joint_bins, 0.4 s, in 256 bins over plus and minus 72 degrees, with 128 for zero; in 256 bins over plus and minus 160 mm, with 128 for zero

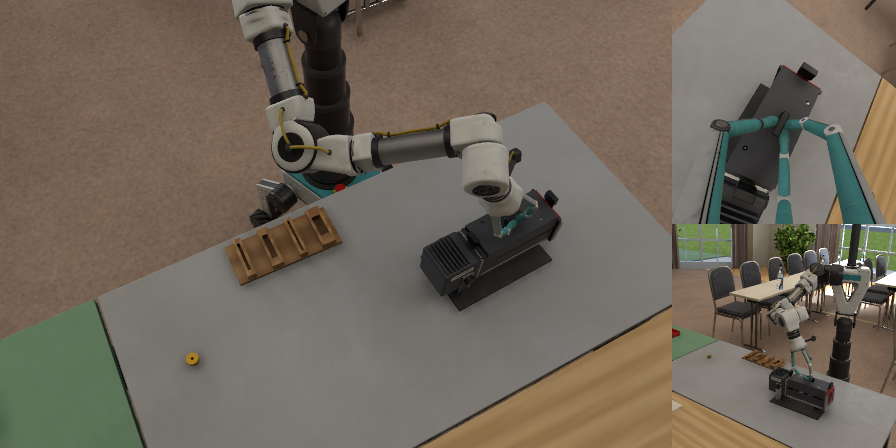R joints 52 31 -39 87 68 -90 55, 688 -149 155, 16 42 -89, 95 -32 1, 5, tips 0 -16 199, 3 3 199, -5 4 196. Torso joints 425. Base. Camera 893 -907 1291, -36 38 -85, 75 66 -3

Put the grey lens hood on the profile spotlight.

128 128 128 128 128 128 128 24 128 128 128 128 128 128 128 128 128 128 128 128 128
